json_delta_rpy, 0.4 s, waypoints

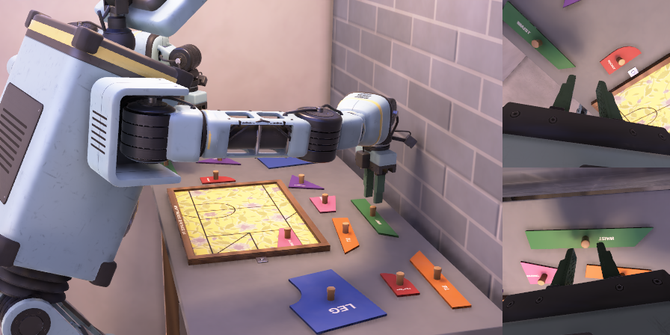R 669 -186 60, -1 0 -100, -18 -98 0, 34. L 431 319 130, 0 -1 -100, 30 -95 0, 34. Base. Camera -447 -1413 696, 50 80 -33, 85 -53 0

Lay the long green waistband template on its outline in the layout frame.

{"right": {"position": {"x": 1.9, "y": 0.8, "z": -5.3}, "rotation": {"roll": -0.1, "pitch": -0.5, "yaw": 0.0}}, "left": {"position": {"x": -16.4, "y": 117.8, "z": -70.5}, "rotation": {"roll": 0.6, "pitch": -0.2, "yaw": 7.1}}, "base": {"forward": 0.1, "left": 0.1, "turn_left": 0.0}}
